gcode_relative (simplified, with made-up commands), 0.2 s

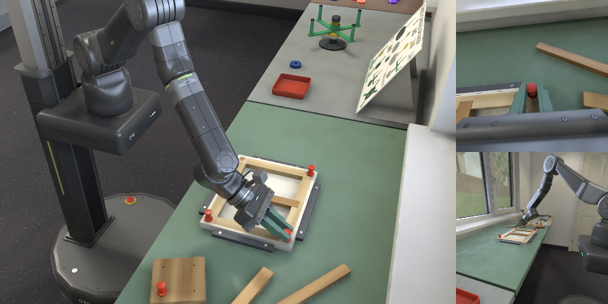R 704 -285 44, 81 -1 -59, -1 -100 0, 16. Base. Camera 858 -1033 856, -29 74 -61, 93 36 -1

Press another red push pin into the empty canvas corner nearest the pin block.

G91 G1 X-0.6 Y0.2 Z-3.3 A0.0 B0.0 C0.0 S0.5
